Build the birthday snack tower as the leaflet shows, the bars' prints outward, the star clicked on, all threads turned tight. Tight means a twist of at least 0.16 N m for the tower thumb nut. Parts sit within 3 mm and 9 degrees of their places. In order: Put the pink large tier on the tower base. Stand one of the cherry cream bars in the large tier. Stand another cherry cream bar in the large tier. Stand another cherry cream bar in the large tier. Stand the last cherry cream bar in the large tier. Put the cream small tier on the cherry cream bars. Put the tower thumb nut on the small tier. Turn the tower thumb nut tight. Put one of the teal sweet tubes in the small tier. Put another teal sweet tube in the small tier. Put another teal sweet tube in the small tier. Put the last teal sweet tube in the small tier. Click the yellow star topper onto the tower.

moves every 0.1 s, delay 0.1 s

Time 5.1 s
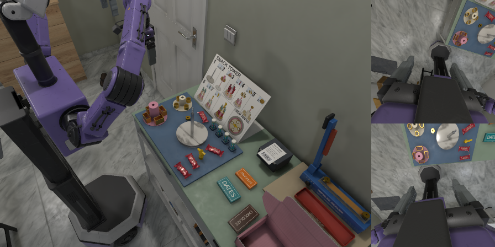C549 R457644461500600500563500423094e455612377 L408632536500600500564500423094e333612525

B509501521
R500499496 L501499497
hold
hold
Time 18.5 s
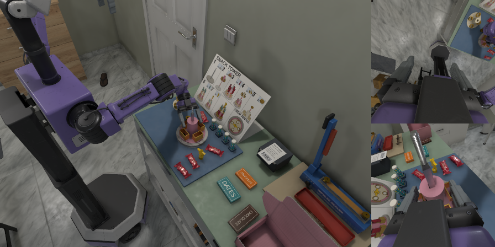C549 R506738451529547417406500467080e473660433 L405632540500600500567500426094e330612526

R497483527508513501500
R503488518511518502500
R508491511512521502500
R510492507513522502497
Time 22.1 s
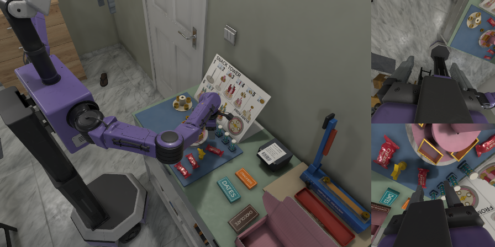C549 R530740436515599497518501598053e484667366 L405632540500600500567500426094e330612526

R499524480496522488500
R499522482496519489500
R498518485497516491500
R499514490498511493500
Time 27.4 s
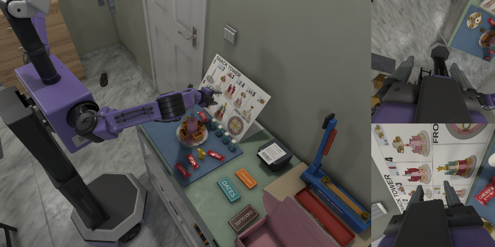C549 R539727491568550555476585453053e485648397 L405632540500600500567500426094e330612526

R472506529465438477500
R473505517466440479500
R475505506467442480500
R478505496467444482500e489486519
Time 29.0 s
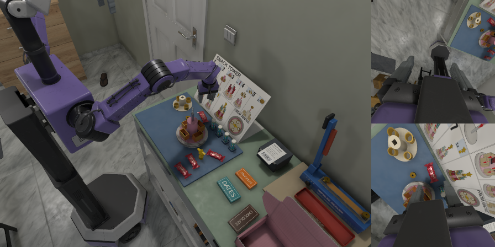C549 R524724480498599514597499524053e473633417 L405632540500600500567500426094e330612526

R502493490494493499500e497498503
hold
hold
hold
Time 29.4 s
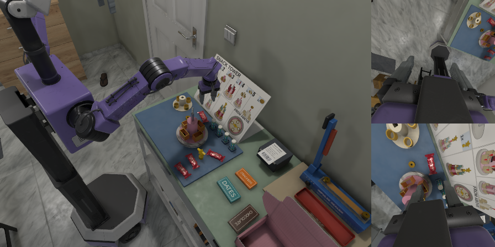C549 R525722476498600505594500533053e472633418 L405632540500600500567500426094e330612526

R500506501502500501500
R499514501506500502500
R499527503511500504500
R498539504517500506500
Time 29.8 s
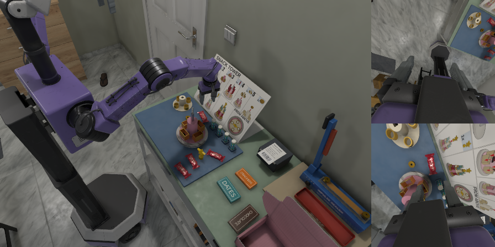C549 R525723476498600507594500534053e472633418 L405632540500600500567500426094e330612526

R498547505521500508500
R498553505523500508500
R498554505524501508500
R498553505523501508500
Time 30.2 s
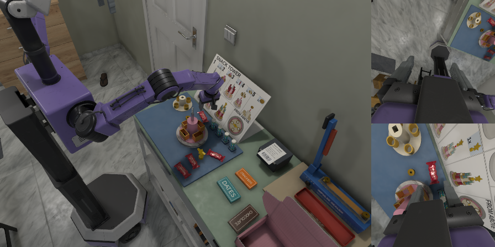C549 R524736478490596526594501534053e479641411 L405632540500600500567500426094e330612526

R498550506518501506500
R499545507512501504500
R498537507
R498528506
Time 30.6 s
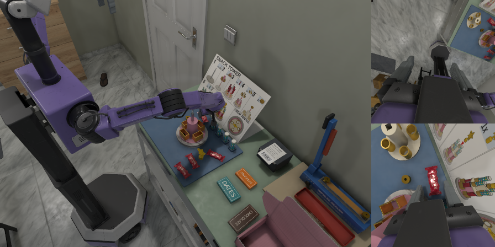C549 R523752480483588544594501534053e485656405 L405632539500600500567500426094e330612526

R498517504
hold
hold
hold
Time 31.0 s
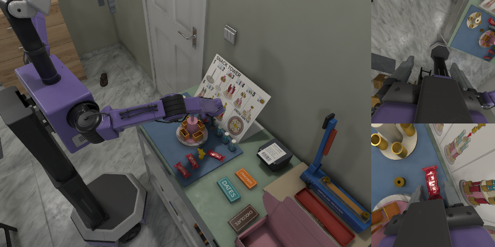C549 R523759481483587547594501533053e486662406 L405632540500600500567500426094e330612526

hold
R500500500500500500460
R500500500500500500460
R500500500500500500460
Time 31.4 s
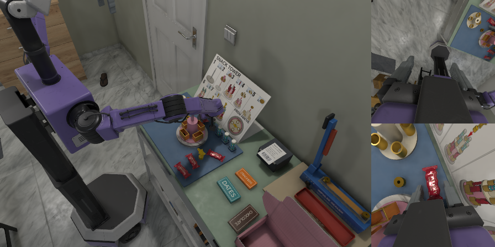C549 R522760481483587547594501533051e486662406 L405632540500600500567500426094e330612526

R500500500500500500490
R500500500500500500490
R500500500500500500490
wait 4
R500492500
R500483500499500499500
R497471498494499497500
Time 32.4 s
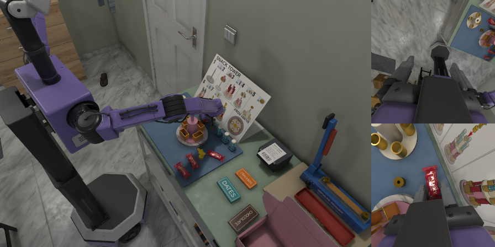C549 R522759481483587547594501533038e486662406 L405632540500600500567500426094e330612526

R494462495487497495500
R491457493481496493500
R490456491478496492500
R489459489476496491500
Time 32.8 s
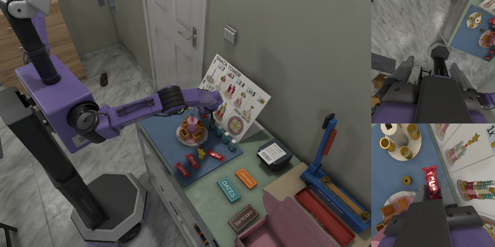C549 R521749480486591538594500535038e483651408 L405632539500600500567500426094e330612526

R488463488475496490500
R487467486475496490500
R486471486475496489500
R484475486475496489500
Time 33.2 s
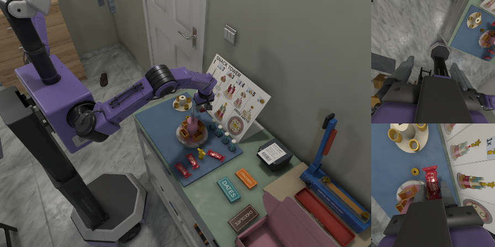C549 R517737477494599514592500539038e475636417 L405632540500600500567500426094e330612526

R483479487475496489500
R483483487476496489500
R483487487476496488500
R482490487476495488500
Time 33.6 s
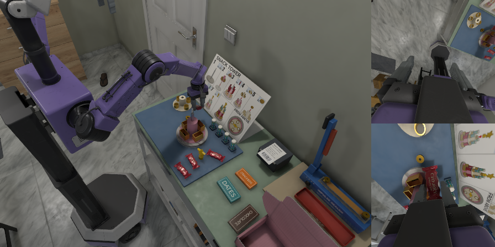C549 R512730473506599488590500543038e464629427 L405632540500600500567500426094e330612526

R482492487476496488500
R482494487476496488500
R483495488476496488500e470507529
R484498488477496487500e478510524
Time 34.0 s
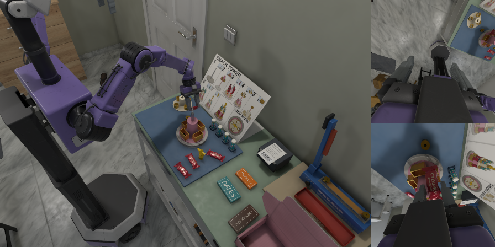C549 R507727469519591464588500547038e453628437 L405632540500600500567500426094e330612526

R485500489477496487500e486513519
R486503490478495487500e491517517
R488504491478495487500e495520516
R489505492478496487500e496524517
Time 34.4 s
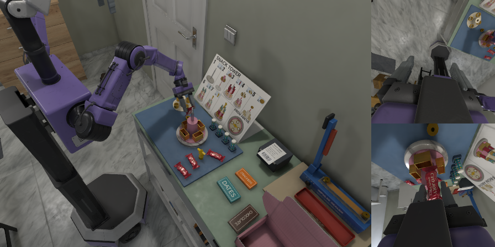C549 R502727465533576444586500551038e447631443 L405632540500600500567500426094e330612526

R491505493479496487500e495525517
R493505495483496489500e497523514
R495504497487497491500e497518510
R497504498e502513505
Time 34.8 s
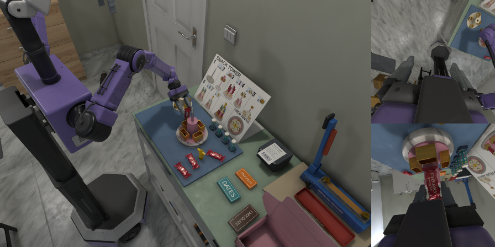C549 R499729463545557431584501555038e446638448 L405632540500600500567500426094e330612526

R498505498e505508501
Re508505498
R500504499
R500504500e509504497
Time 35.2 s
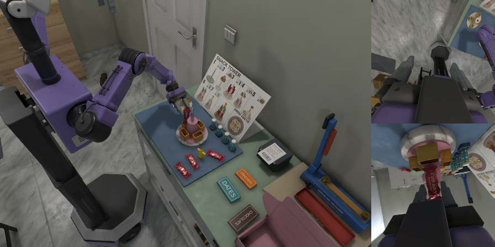C549 R498730462549550428583500556038e447642449 L405632540500600500567500426094e330612526

Re509503497
R500502500
hold
hold
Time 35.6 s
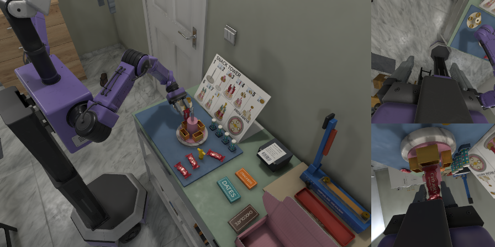C549 R498731462548550428583500556038e449643449 L405632540500600500567500426094e330612526

hold
R500503500500499500500e504502498
R500506499500498500500e507503497
R501511499500497500500e511507496
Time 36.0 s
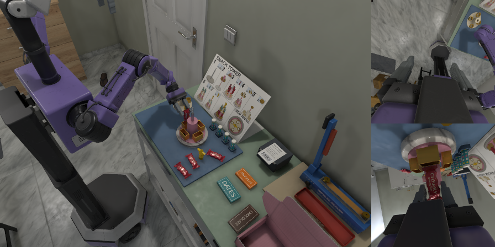C549 R498732462549550428582500557038e449643448 L405632540500600500567500426094e330612526

R500515499500496500500e514511496
R500519500500496500500e516514495
R500520500500495499500e512514497
R500517501500495499500
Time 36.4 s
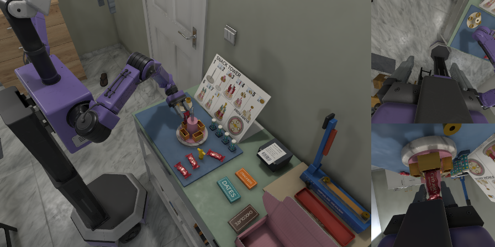C549 R498735462551550430581500559038e453646447 L405632540500600500567500426094e330612526

R499514501500495500500
R499511501500495500500
R499509500
hold
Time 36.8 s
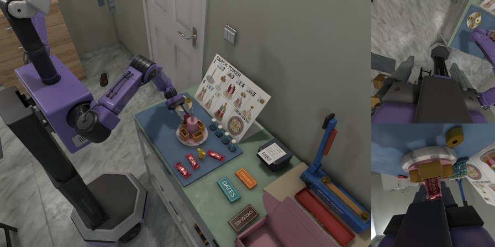C549 R498741462555549433577500564038e455649447 L405632540500600500567500426094e330612526

R500503500500499500500
R500501500
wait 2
R500501500500500500515
hold
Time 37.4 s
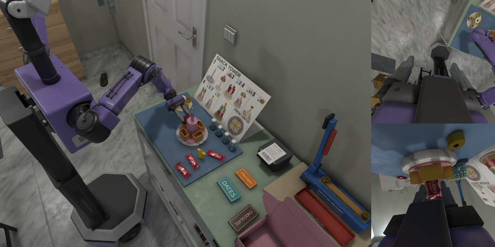C549 R498742462556549434576500565038e455650447 L405632540500600500567500426094e330612526

hold
hold
R498497503
R493493508
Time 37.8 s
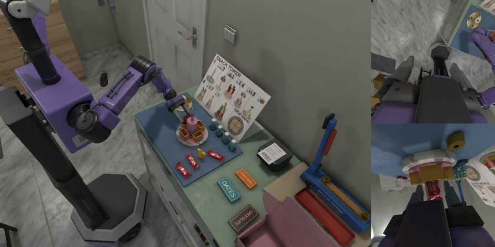C549 R498742462556549434576500565053e455650447 L405632540500600500567500426094e330612526

R486485513e495494502
R478474517499500500500e494488500
R475463507499500499500e493475495
R476454488498500498500e492460487
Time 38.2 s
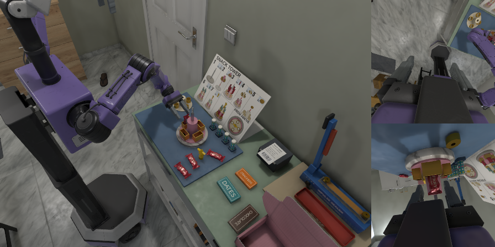C549 R494737466556549434576500565053e453648448 L405632540500600500567500426094e330612526

R480455465497501497500
R485463445
R489476433496502498500
R493490426496502498500
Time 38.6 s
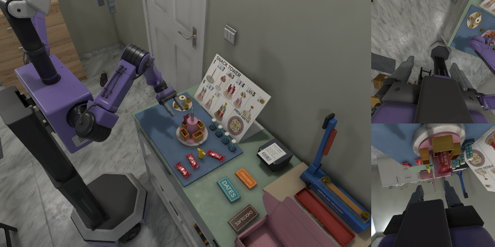C549 R488724456558546433576500565053e451635443 L405632540500600500567500426094e330612526

R495503424496502498500
R497514425497501498500
R498522427497501498500
R500530429497501498500
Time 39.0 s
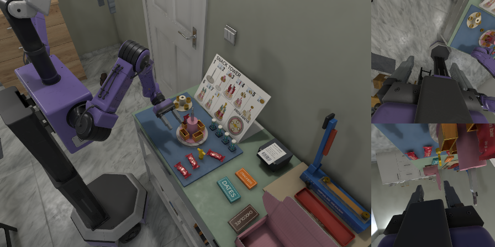C549 R486725434558543431577500564053e452626435 L405632540500600500567500426094e330612526

R501538433e520522502
R503546439498501498500e523534508
R503548449498501499500e523541510
R503545458498501499500e519542511
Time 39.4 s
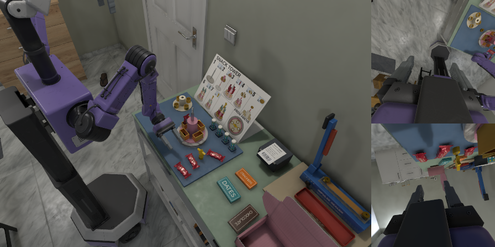C549 R487737413559539429577500563053e457631436 L405632540500600500567500426094e330612526

R503536470e514536508
R502526480e509526505
R502516488e506516502
R501510494e504510501
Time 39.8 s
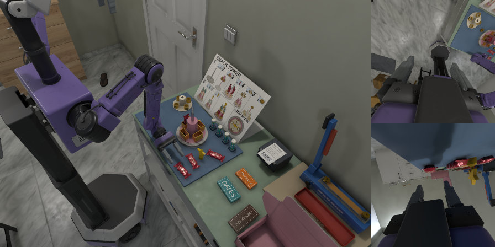C549 R488748404558537428578500563053e462643439 L405632540500600500567500426094e330612526

R501506496500500500500e503506500
R501504498
hold
R501501499
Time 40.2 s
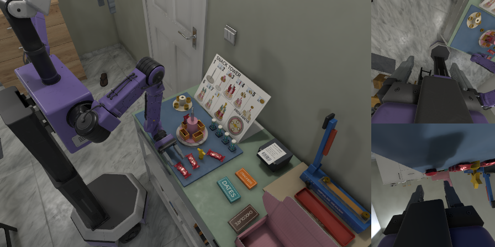C549 R488750402558537428578500563053e463646439 L405632540500600500567500426094e330612526

hold
hold
hold
R502504498
R504508495
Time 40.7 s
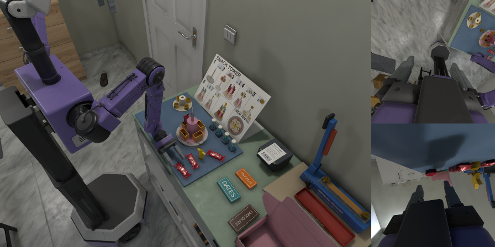C549 R489750402558537428578500563053e464646439 L405632540500600500567500426094e330612526

R506514493
R508517491
R508517491
R506514492
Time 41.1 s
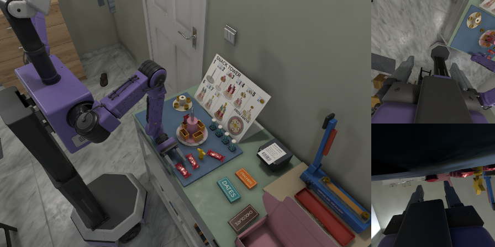C549 R491754400558537428578500563053e465649439 L405632540500600500567500426094e330612526

R504509495
hold
hold
hold
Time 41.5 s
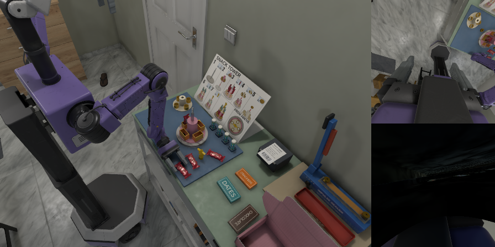C549 R492757398558537428578500563053e466653439 L405632540500600500567500426094e330612526

hold
R500500500500500500460
R500500500500500500460
R500500500500500500460
R500500500500500500490
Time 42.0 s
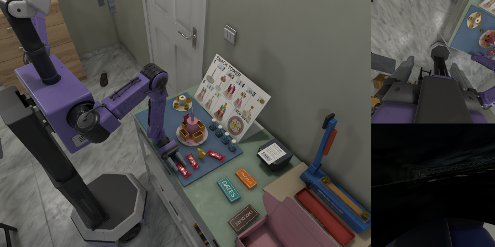C549 R492757398558537428578500563038e466653439 L405632540500600500567500426094e330612526

R500500500500500500490
R500500500500500500490
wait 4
R500492500
R502484500501499500500e501482493
R513474500504495503500
R525469500507491507500
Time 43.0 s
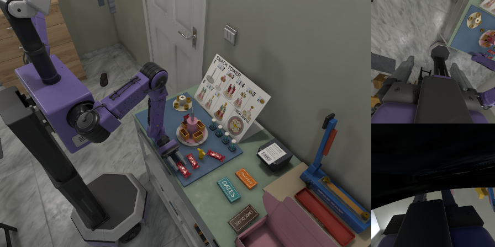C549 R492755399559538428577500563038e466651438 L405632540500600500567500426094e330612526

R535467500510487510500
R540467501512484512500
R541469504512482514500e506444426
R540471507512482514500
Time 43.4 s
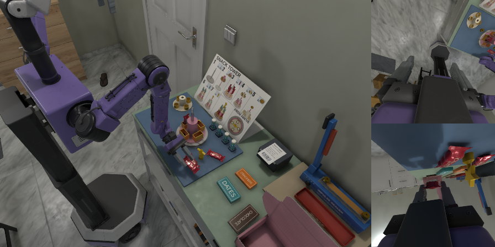C549 R503745399563551441568501573038e469635426 L405632540500600500567500426094e330612526

R538473511511481515500
R536475515511481515500
R534478518510481516500
R532480521510482516500e490483441
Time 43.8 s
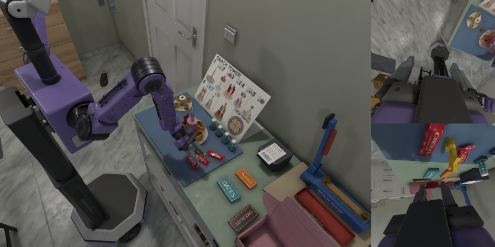C549 R515736402562568461552501585038e469621402 L405632540500600500567500426094e330612526

R530482523509482517500e491490449
R528483525508482517500e494496456
R526485527507481517500
R523486528506481518500
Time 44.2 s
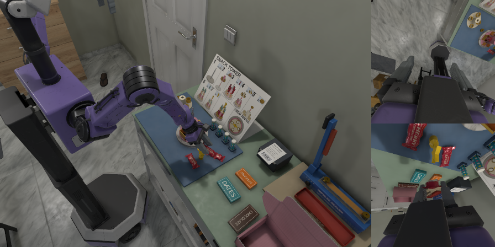C549 R524731409554582479535501594038e466616385 L405632540500600500567500426094e330612526

R520488531505481518500
R517490532505481519500e514523470
R514492534504481519500e519529475
R510495534503481519500e521532483
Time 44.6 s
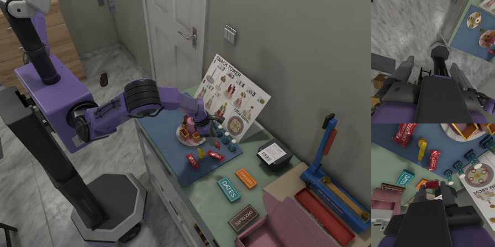C549 R530727419539592492516501599038e468620376 L405632540500600500567500426094e330612526

R507496535502481519500e522531495
R503498535501482519500e521529506
R500498536499482519500e521526516
R497500536498482519500e519523525
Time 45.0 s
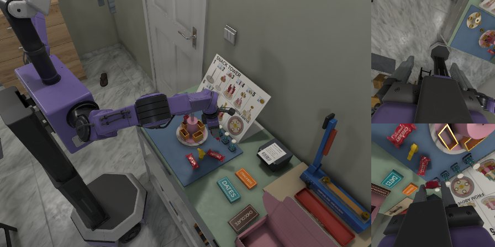C549 R533726429520598500496501600038e474629373 L405632540500600500567500426094e330612526

R494500537498482519500
R492502537497482519500
R488502537497482519500
R484503537496482518500
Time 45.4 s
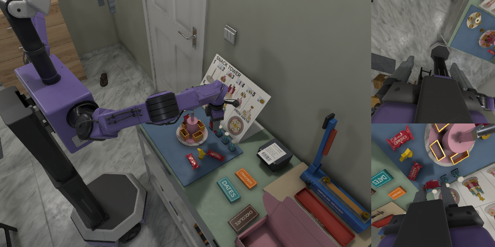C549 R531726440500600498477502597038e480636382 L405632540500600500567500426094e330612526

R480505536495482518500
R476505535493482518500
R474506534493482517500
R473506532493483516500
